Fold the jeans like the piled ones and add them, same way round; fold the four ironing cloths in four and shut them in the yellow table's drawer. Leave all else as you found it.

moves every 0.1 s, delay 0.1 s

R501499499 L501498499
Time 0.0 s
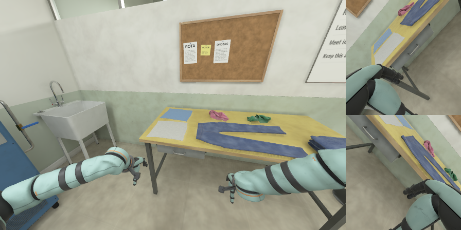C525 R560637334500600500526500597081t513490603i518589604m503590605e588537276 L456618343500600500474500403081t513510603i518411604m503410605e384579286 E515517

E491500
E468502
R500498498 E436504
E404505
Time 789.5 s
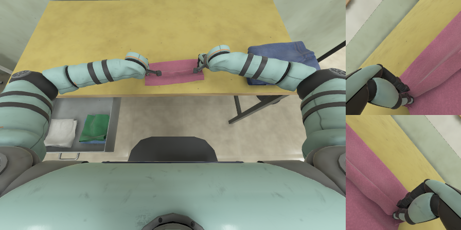C572 R533624355499600506487494599000t513533605i519541605m503540605e600569292 L466624348499600506513506401000t513466605i518458605m503461606e400572292 E500563

Rt500498498i499509501m500514500 Lt500502498i500492500m500484502
Rt500483500i500520501m500524502 Lt499518500i500481501m500478500
Rt501479500i501520500m500521501 Lt499521500i497478500m501481500
Rt501480500i501520498m500517499 Lt500520500i498481499m501487498
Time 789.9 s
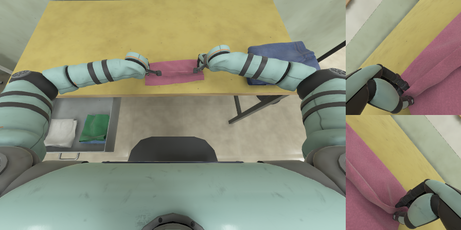C572 R533624355499600506487494599014t513527604i517553606m503556606e601568292 L466624348499600506513506401013t513472604i519448606m503445607e400572292 E500563

Rt500491500i500509499m500505499 Lt500509500i499492499
Rt500498500i500503500m500501500 Lt500502500m500497500
Ri500499500 Li500501500
Ri500498500
Rt500501500m500499500
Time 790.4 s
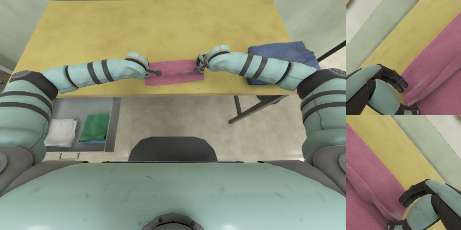C572 R533624355499600506487494599038t513514605i518564605m504564605e601569292 L466624348499600506513506401037t513485605i518436605m504436605e400572292 E500563

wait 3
L500498499
R500496499 L500495499
R500492499 L500492499
R500487499 L500488499
R500485499e501490504 L500486499
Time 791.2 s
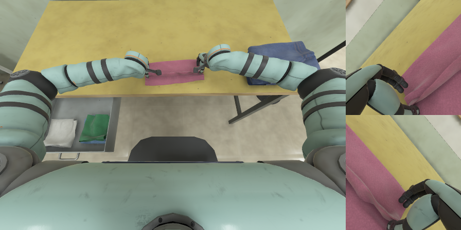C572 R533623355499600506487494599036t513515605i518564605m504564605e601568292 L466622348499600507512507401036t513485605i518436605m504437606e400571293 E500563

R500490499 L500490499
hold
hold
R500497500 L500497500
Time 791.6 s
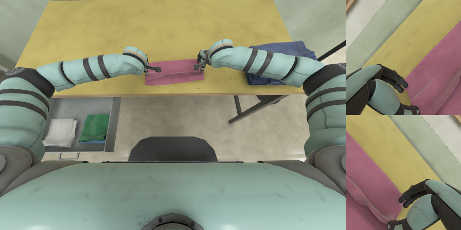C572 R533619355499600506487494599036t513515605i518564605m504564605e601565293 L466619348499600506512506401036t513485605i518436605m504437606e399569293 E500563

R499493506499500500500 L499493505499500500500
R498489513497500500500 L498489512497500500500
R496490518496500500500 L498490518496500499500
R496492522496500499500 L498492522496500499500
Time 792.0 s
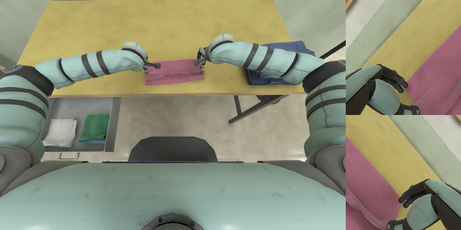C572 R533617358499600504487496599036t513515605i518564605m504564605e600563295 L465616351499600504513504401036t513485605i518436605m504437606e400568295 E500563

R497497524497500499500 L497497523497500500500
R498502524498500500500 L497502522498500500500
R498506520499500500500 L497506518
R499507515499500500500 L498506514499500499500
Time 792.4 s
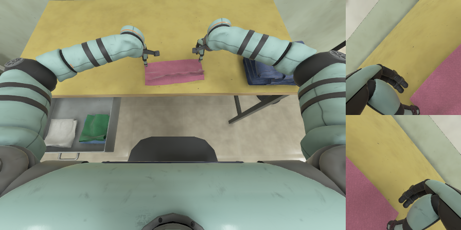C572 R531616369500600498487502599036t513515605i518564605m504564605e593562300 L464616361500600499513499401036t513485605i518436605m504437606e404566297 E500563

R499503508 L499503508
R500499502
hold
hold
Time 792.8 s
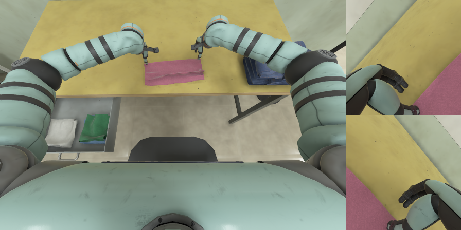C572 R531619373500600497487503599036t513515605i518564605m504564605e589563301 L464618365501600497513497401036t513485605i518436605m504437606e406566298 E500563

R501507498 L500507498
R502515498500501500500 L499515498500501500500
R502517497 L499517498
R502515497 L499515498e503505500
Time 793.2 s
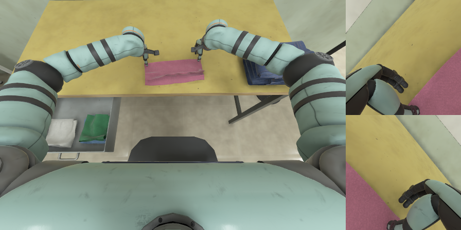C572 R531622373500600497488503599036t513515605i518564605m504564605e588565301 L463622365501600497512497401036t513485605i518436605m504437606e406568297 E500563

R501508498 L499508498500500500500
hold
L500498499
hold
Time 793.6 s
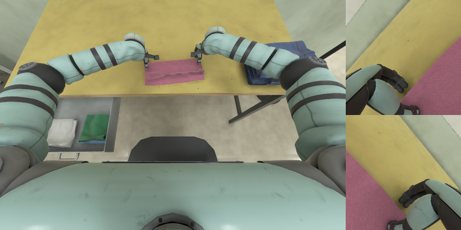C572 R532627373500600497488503599036t513515605i518564605m504564605e588567300 L463626364501600497512497401036t513485605i518436605m504437606e406570297 E500563

L500499499
R500500499 L500500499
R500502499 L500501499
R500502499 L500502499
L500503499
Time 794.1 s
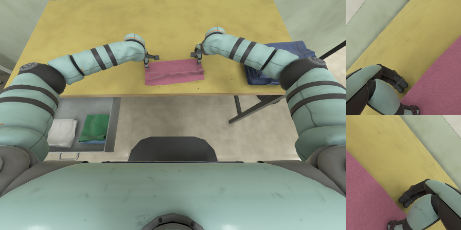C572 R532627373500600497488503599037t513515605i518564605m504564605e588567300 L463627365501600497512497401036t513485605i518436605m504437606e406570297 E500563

hold
L500502499
hold
L500501499
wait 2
R501501498t500505500i500496500m500495500 Lt500495500i500504500m500505500
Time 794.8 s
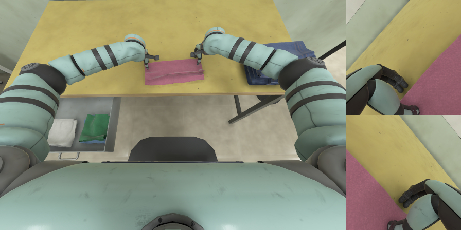C572 R532627373500600497488503599036t513515605i518564605m504564605e588568301 L463627365501600497512497401036t513485605i518436605m504436605e407570298 E500563

R501501497 L500501498
R501501497t500505500i500496500m500495500 L500501497i500504500m500505500
R500501497t500505500i500496500m500495500 L500501497t500495500i500504500m500505500
R500501497t500505500i500496500m500495500 L500501497t500495500i500504500m500505500
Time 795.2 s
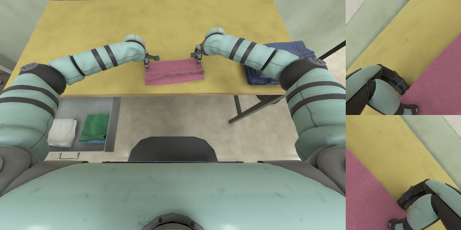C572 R532627372500600497488503599028t513518605i518560605m504559605e588568301 L463627364501600497512497401029t513482605i518440605m504441605e406570298 E500563

R501501497t500505500i500496500m500495500 L500501497t500495500i500504500m500505500
R501501497t500505500i500496500m500495500 L500501497t500495500i500504500m500505500
R501502497500500499500t500505500i500496500m500495500 L500501497t501495500i500504500m500505500
R501501498t500505500i500496500m500495500 L500501497t501495500i500504500m500505500
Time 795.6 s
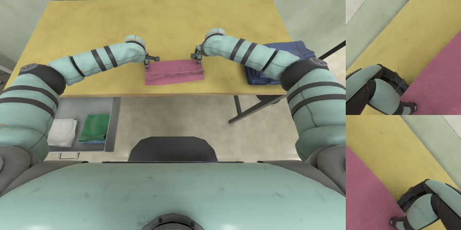C572 R532627371500600497488503599019t512523605i518555605m504553605e589568300 L464627363501600497512497401019t512478605i518445605m504447605e406570297 E500563

R501501498t500505500i500495500m500495500 L500501497t501494500i500504501m500506500
R501501497t500506500i500495500m500495500 L500501497t500494500i500504501m500506500
R501501497t500507500i500495500m500495500 L500502497t500494500i500505500m500506500
R501502497t500507500i500495500m500495500 L500502497t500493499i500507499m500507499
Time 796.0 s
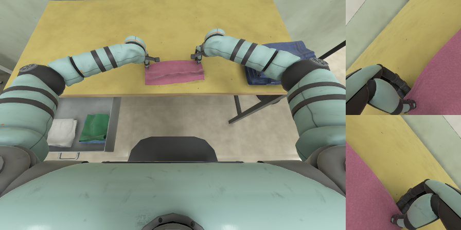C572 R532627370501600496488504599009t512527605i518550605m504547605e590568300 L464627362501600497512497401010t512474605i518449606m504453606e406570297 E500563

R501502497t500507499i500494500m500494500 L500501497t500492499i500508499m500507499
Rt500508499i500494500m500494500 Lt500492499m500508498
R501501499t500505499i500493499m500494499 Lt500498500i500507499m500507499
Rt500503499i500493498 L500502499t500499499i500508498
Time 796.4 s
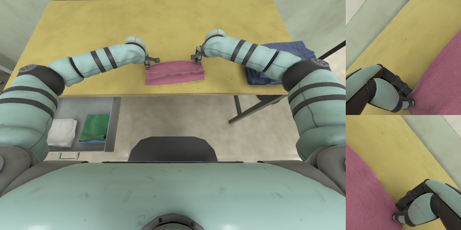C572 R532627370501600497488503599001t512531605i518546606m503542606e590568300 L464627362501600497512497401002t513471605i518454606m503457607e405571297 E500563

R501502499t501509497i499493498m500496498
Rt502523491i498486494m501492495 L500501498t501482494i498510496m501507496
Rt504534483i497479489m501488493 Lt503469488i497516492m501510494
Rt505538479i497476487m501487492 Lt505461479i497522487m502513491
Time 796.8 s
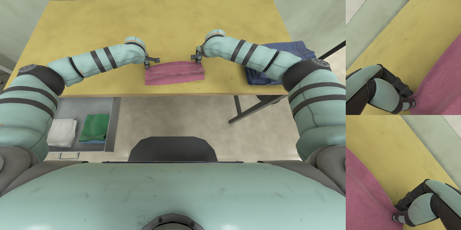C572 R532627369501600497488503599000t512531605i518543606m504541606e590568299 L464627362501600497512497401000t513471605i518458605m503460606e405570297 E500563

Lt505464480
hold
R501501499m501486491
hold
R501497499 L500497499
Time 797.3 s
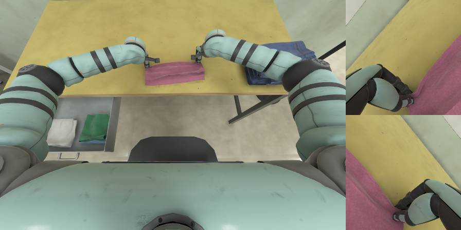C572 R532627369501600497488503599000t512532605i518543606m503541606e590568299 L464627361501600497512497401000t513467605i518458605m503460606e405571296 E500563

R501490499500501501500 L500490499500500501500
R501483498t506537479 L500483498500501501500
R500480496 L500479496
R500479493500501500500 L500478494
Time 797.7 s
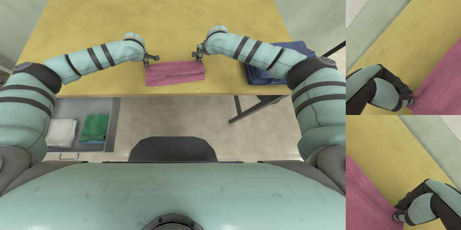C572 R532622369500600497489503599000t512532605i518543606m503541606e592566299 L464622361500600497511497401000t513467604i518458605m503460606e404569296 E500563

R500479490 L500479492499501500500
R500479487499501499500 L500480490
R499480484498501499500 L500480488498501500500
R500481482498502500500 L501480487498502500500
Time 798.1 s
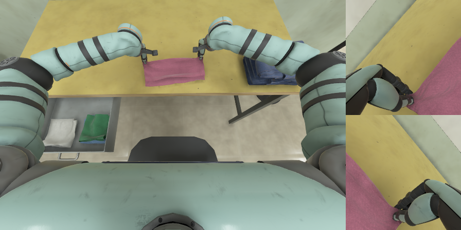C572 R532613364500600496490504599000t512532605i518543606m503541606e595562299 L464613357500600496510496401000t513467604i518458605m503460606e402564297 E500563

R500481481498502500500 L500481486498502500500
R500480480498502500500 L500481485498502500500
R499480480498501500500 L500480485498502500500
R500480481498501500500 L501480485498502500500
